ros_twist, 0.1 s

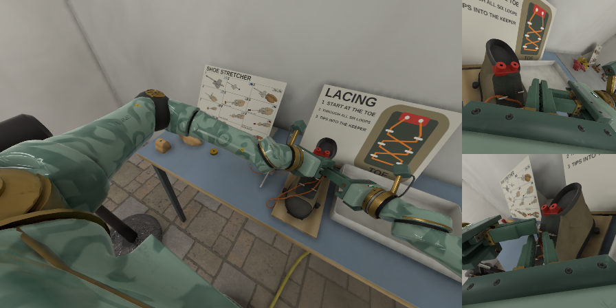R 550 -31 174, 56 77 -31, 68 -64 -36, 14. L 561 -17 198, 65 -69 -33, -60 -73 34, 3. Base. Camera 135 43 572, 58 37 -72, 54 -84 0

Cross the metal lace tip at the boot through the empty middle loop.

right_twist: {linear: {x: 0.001, y: 0.003, z: 0.002}, angular: {x: 0.00, y: 0.00, z: 0.00}}
right_gripper: {position: 0.000}
left_twist: {linear: {x: 0.000, y: 0.000, z: 0.000}, angular: {x: 0.00, y: 0.00, z: 0.00}}
left_gripper: {position: 0.000}
cmd_vel: {linear: {x: 0.000, y: 0.000}, angular: {z: 0.00}}
